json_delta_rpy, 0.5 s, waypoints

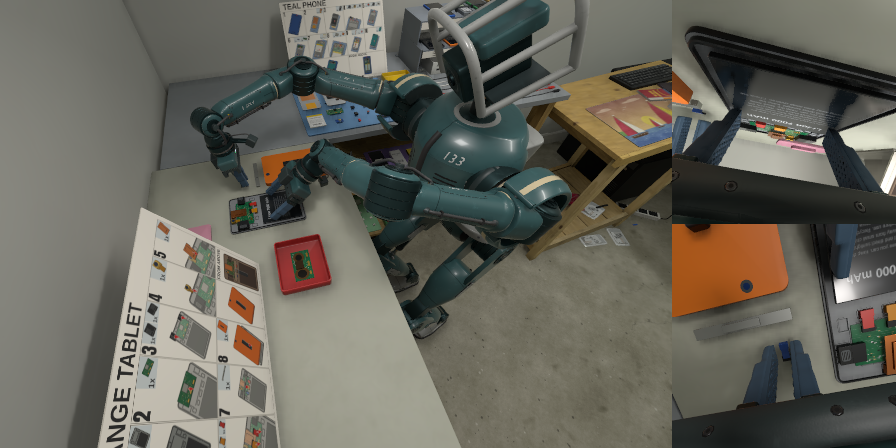R 551 -291 876, -18 3 -98, 16 99 0, 15. L 497 -167 873, 74 -12 -66, 15 99 0, 86. Base. Camera 563 432 1516, -24 -56 -79, -91 41 -1

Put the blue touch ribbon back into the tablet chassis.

{"right": {"position": {"x": 0.2, "y": 0.1, "z": -11.8}, "rotation": {"roll": 0.5, "pitch": -0.1, "yaw": -0.6}}, "left": {"position": {"x": -0.7, "y": 0.5, "z": -7.8}, "rotation": {"roll": 0.7, "pitch": 0.9, "yaw": 0.0}}, "base": {"forward": 0.1, "left": 0.0, "turn_left": 0.0}}
